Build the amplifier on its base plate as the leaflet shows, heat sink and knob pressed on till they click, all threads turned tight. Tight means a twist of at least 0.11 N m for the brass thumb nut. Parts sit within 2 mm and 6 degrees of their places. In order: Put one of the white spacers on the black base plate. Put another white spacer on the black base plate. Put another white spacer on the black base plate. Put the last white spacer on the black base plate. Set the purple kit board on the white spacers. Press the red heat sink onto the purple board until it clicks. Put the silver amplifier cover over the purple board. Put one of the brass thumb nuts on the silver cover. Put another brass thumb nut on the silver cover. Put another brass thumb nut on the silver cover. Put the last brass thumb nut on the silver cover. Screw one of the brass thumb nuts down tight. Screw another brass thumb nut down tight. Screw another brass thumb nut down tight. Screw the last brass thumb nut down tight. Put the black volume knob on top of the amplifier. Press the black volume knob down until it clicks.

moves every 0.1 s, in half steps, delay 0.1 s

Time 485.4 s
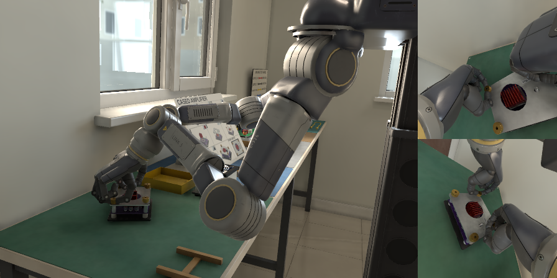C512 R448585480493599492431489429000t516542603i520551605m507545563r490543556l478542551e536535542 L445584451500600500598500518001t516466605i519443607m507457567r490460560l479460554e512558394

L499498506500510500500m500500497r500499498l500499498e496494491
L499500506500520500500
L498500508500526500500
L498498510500526500500i503518489m500499498r499499498l500499499
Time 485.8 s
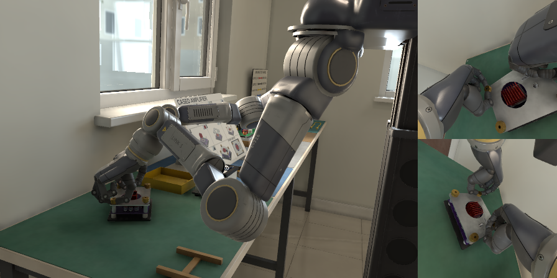C512 R449585480493599492431489429000t516542603i520551605m507545563r490543556l478542551e536535542 L445584451500600499600500506001t517466606i519443607m507457565r490459558l479459552e513557391

L500498510500516500500
hold
Li504518488m500499499r500498499l500500499
hold
L500500508500504500500
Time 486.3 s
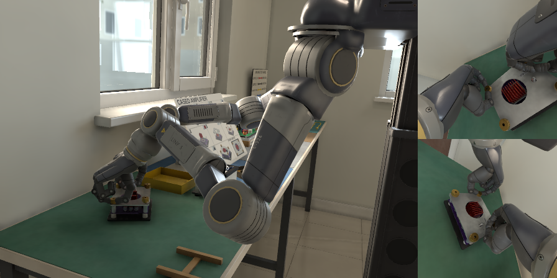C512 R448585480493599492431489429000t516542603i520551605m507545563r490543556l478542551e536535542 L445584451500600499600500499002t518466606i518443607m507455562r490457556l478458551e514557390

L500500510500516500500
L500500512500526500500
L500500512500520500500
hold
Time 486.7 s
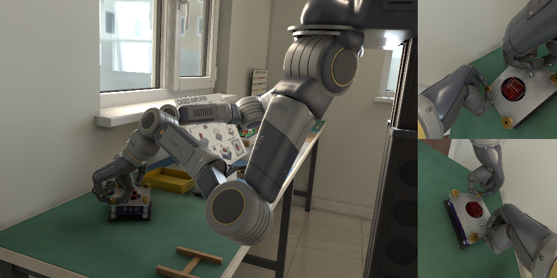C512 R448585480493599492431489429000t516542603i520551605m507545563r490543556l478542551e536535542 L445584451500600499599500487003t517466606i518443608m507455562r490457556l478458551e515557388

hold
L500500508500514500500
L500500510500526500500e495490483
L500500510500518500500
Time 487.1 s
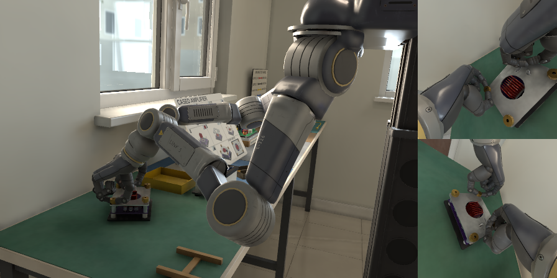C512 R448585480493599492431489429000t516542603i520551605m507545563r490543556l478542551e536535542 L445584452500600499597500477002t518466606i518443608m507455562r490457556l478458551e515556386

hold
hold
L501500506500510500500
L501500504500518500500
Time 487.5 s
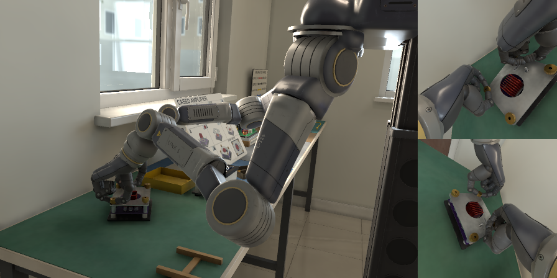C512 R448585480493599492431489429000t516542603i520551605m507545563r490543556l478542551e536535542 L445584452499600499596500473002t518466606i518443608m507455562r490457556l478458551e515556385

L500500502500520498500
L500500502500518498500
L502500502500510500500
hold
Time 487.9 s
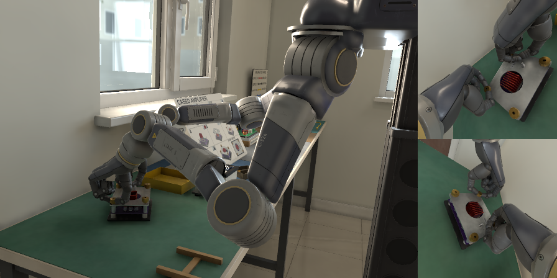C512 R448585480493599492431489429000t516542603i520551605m507545563r490543556l478542551e536535542 L445584451500600500592500462002t520466606i518443608m507455562r490457556l478458551e515555383

hold
L502500502500510500500
L502500502500518500500
L500500502500518500500
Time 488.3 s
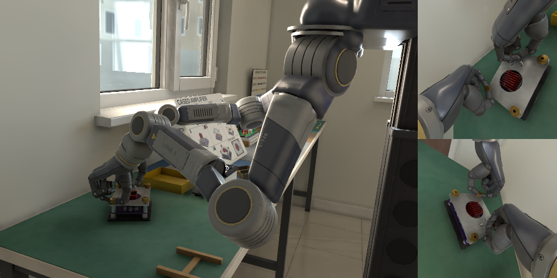C512 R448585480493599491431489429000t516542603i520551605m507545563r490543556l478542551e536535542 L444584451499600500590500456002t520466606i518443608m507455562r490457556l478458551e515554381

L500500502498516500500
L502500502500512500500
hold
L502500502
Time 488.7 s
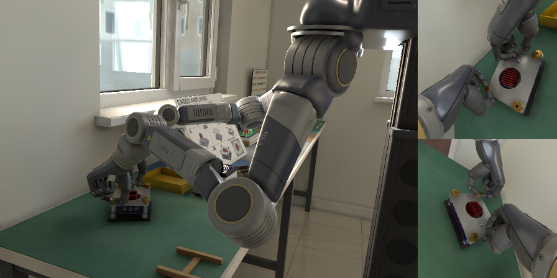C512 R448585480493599491431489429000t516542603i520551605m507545563r490543556l478542551e536535542 L444584451499600500586501449002t521466606i518443608m507455562r490457556l478458551e515553380

Lt498482489
Lt498486492i503514491
Lt499495498i501505498
Lt500501500i500499500
Lt500502500i500499500
Lt500504501i500498499
Lt500505501i500497499
Lt498507501i499492499m500501505r500502504l501501504
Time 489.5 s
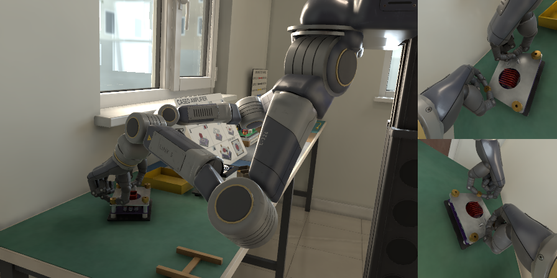C512 R448585480493599491431489429000t516542603i520551605m507545563r490543556l478542551e536535542 L445584452499600500586500449008t522470607i518439608m507455562r490457556l478458551e515553380

Lt497503499m500502507l500501503
Lt497500499i500496500m500501508r500502507l501502506
Lm499500506r500500504l500500503
Lt499499500m499500504r500500504l500500503
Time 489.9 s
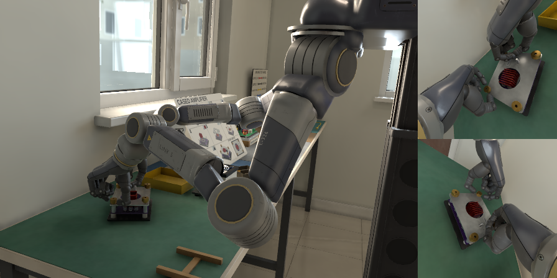C512 R448585480493599491431489429000t516542603i520551605m507545563r490543556l478542551e536535542 L445584452499600500586500448014t519473606i518432607m507457570r490459562l478460556e515553380

Lt499500500i500501500m500500503l500500502
Lr500500502
hold
Lr500501501l501500501
L500496502r500501501
L502484502
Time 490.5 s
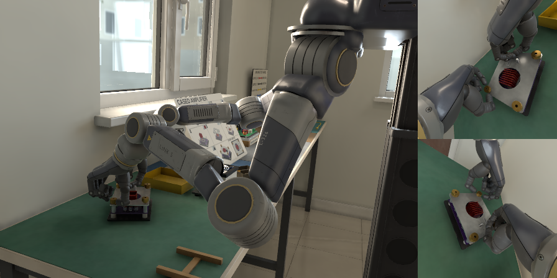C512 R448585480493599491431489429000t516542603i520551605m507545563r490543556l478542551e536535542 L445584451499600500586500449013t518473606i518433607m506457574r490459565l478460559e515553380

L508470502498498500500l500501501
L536470505498490500500e502500498
L563478509500482500500
L575490511500480498500
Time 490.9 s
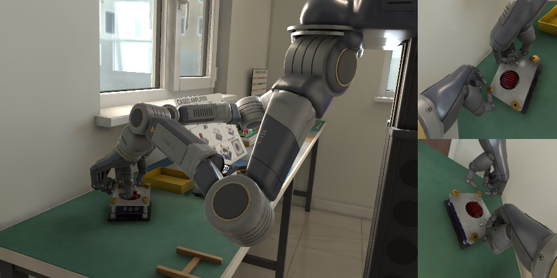C512 R448585480493599491431489429000t516542603i520551605m507545563r490543556l478542551e536535542 L448579452500600499587500451013t518473606i518433607m506457574r490460566l479461560e514553380

L569500510500482498500
L548510506500486500500
L528516504498492500500
L512512502
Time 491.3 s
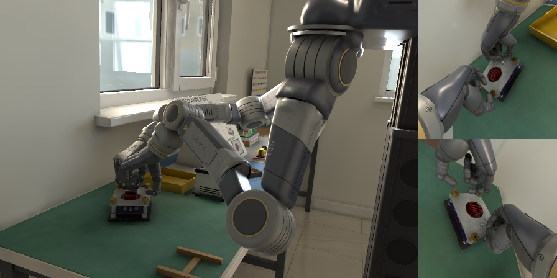C512 R448585480493599491431489429000t516542603i520551605m507545563r490543556l478542551e536535542 L463579454500600500594500465013t518473606i518433607m506457574r490460566l478461560e525560384

hold
hold
hold
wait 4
L500508502502500500500
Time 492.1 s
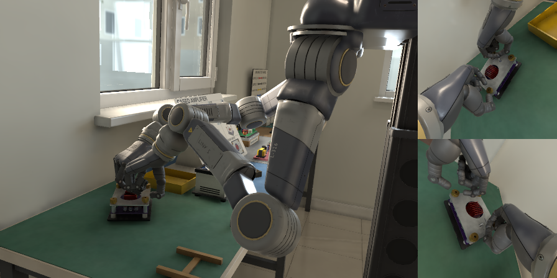C512 R448585480493599491431489429000t516542603i520551605m507545563r490543556l478542551e536535542 L464580454500600499594500465013t518473606i518433607m506457574r490460566l478461560e525560384

L498516502
L498516500e507502495
L500514500e505500495
hold
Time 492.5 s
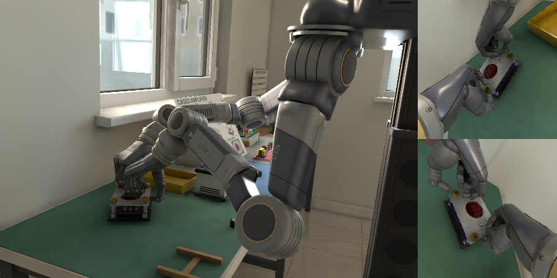C512 R448585480493599491431489429000t516542603i520551605m507545563r490543556l478542551e536535542 L464582454500600500594500465013t518473606i518433607m506457574r490460566l478461560e527561383

L500504502
L500502502
hold
Lt500496500i500504500
